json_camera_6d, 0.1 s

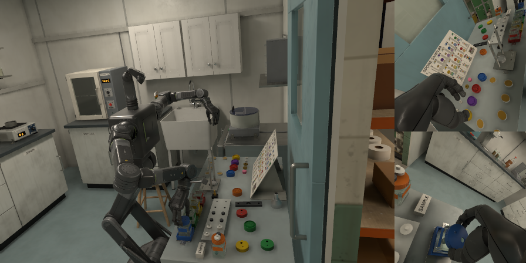R -64 403 1258, 11 94 31, -50 32 -80, 47, tips 16 13 124, 24 74 125, 7 75 125, -10 43 56, -22 42 51. L 106 -58 1911, 10 94 31, -60 -19 78, 27, tips 15 -26 125, 24 -67 125, 6 -68 125, -10 -40 66, -21 -39 60. Base. Camera 867, -10 -94 -32
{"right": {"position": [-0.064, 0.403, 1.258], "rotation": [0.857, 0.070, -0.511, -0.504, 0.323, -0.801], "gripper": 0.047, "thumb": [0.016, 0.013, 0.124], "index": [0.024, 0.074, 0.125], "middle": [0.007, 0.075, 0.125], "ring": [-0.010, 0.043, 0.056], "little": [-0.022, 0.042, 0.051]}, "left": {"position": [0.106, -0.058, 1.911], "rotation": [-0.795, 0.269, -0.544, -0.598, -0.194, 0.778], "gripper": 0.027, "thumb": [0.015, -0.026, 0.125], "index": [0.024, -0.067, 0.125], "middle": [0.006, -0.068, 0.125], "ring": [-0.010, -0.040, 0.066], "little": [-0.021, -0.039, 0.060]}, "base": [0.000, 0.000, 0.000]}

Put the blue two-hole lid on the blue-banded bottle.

{"right": {"position": [-0.065, 0.404, 1.259], "rotation": [0.835, 0.092, -0.543, -0.541, 0.315, -0.780], "gripper": 0.032, "thumb": [0.019, 0.047, 0.117], "index": [0.022, 0.059, 0.122], "middle": [0.006, 0.058, 0.119], "ring": [-0.010, 0.043, 0.056], "little": [-0.022, 0.041, 0.051]}, "left": {"position": [0.106, -0.058, 1.911], "rotation": [-0.795, 0.268, -0.545, -0.598, -0.194, 0.777], "gripper": 0.027, "thumb": [0.015, -0.026, 0.125], "index": [0.024, -0.067, 0.125], "middle": [0.006, -0.068, 0.125], "ring": [-0.010, -0.040, 0.066], "little": [-0.021, -0.039, 0.060]}, "base": [0.000, 0.000, 0.000]}
